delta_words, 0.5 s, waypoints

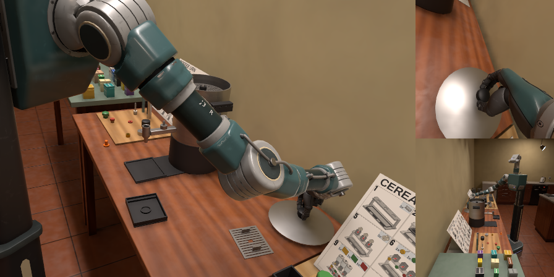R 372 608 776, 0 100 0, 15 0 99, 28, tips 15 25 124, 24 67 125, 6 69 125, -10 40 64, -21 40 57. Base. Camera 656, 5 45 89, 99 -12 0

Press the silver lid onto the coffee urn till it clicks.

R left 18 up 78 away 16 tipaway 0 close 15t503529490i498484495m500484494r500500495l500500496 B500500500
